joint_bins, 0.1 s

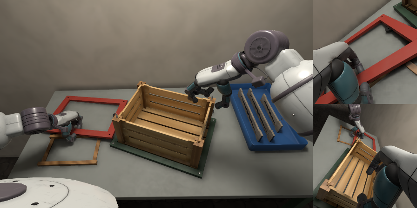R joints 127 50 -67 101 116 -82 -34, 692 -147 281, 1 0 -100, 3 100 0, 35, tips 23 20 140, 23 97 142, 9 54 93. L joints -21 88 46 135 48 -63 67, 578 405 13, 1 -3 -100, -98 -20 0, 13, tips 25 -34 133, 26 -80 135, 9 -54 87. Torso joints 285. Base. Camera 191 -175 764, 65 27 -71, 36 -93 -3

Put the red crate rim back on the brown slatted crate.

128 128 128 128 128 128 128 76 128 128 128 128 128 128 128 128 128 128 126 127 130 121 129 130 0 128 128 128 128 128 128 128 128 127 128 128 128 128
